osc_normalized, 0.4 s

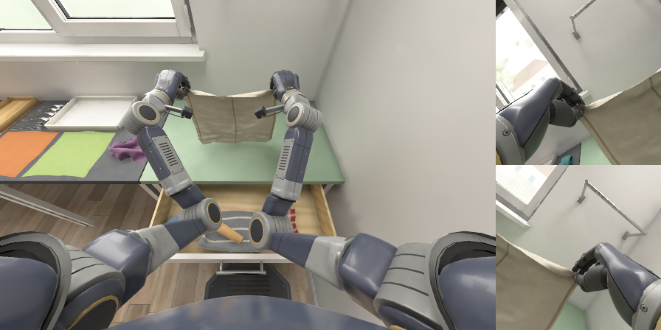R 668 -92 1101, 73 10 -67, 66 9 74, 0, tips 15 45 122, 21 57 126, 4 56 125, -12 49 121, -28 53 109. L 667 220 1103, 74 -10 -66, -66 9 -75, 0, tips 16 -45 122, 22 -57 126, 4 -55 124, -12 -56 121, -27 -53 110. Base. Head 0 54. Camera 107 1 1426, 58 0 -81, 0 -100 0

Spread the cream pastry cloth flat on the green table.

[0.155, -0.007, 0.123, -0.002, -0.040, -0.011, 1.00, 0.000, 0.000, 0.000, 0.000, 0.000, 0.000, 0.000, 0.000, 0.000, 0.000, 0.000, 0.000, 0.000, 0.000, 0.000, 0.156, 0.000, 0.123, 0.001, -0.035, 0.017, 1.00, 0.000, 0.000, 0.000, 0.000, 0.000, 0.000, 0.000, 0.000, 0.000, 0.000, 0.000, 0.000, 0.000, 0.000, 0.000, 0.000, 0.000, 0.000, 0.000, 0.000]
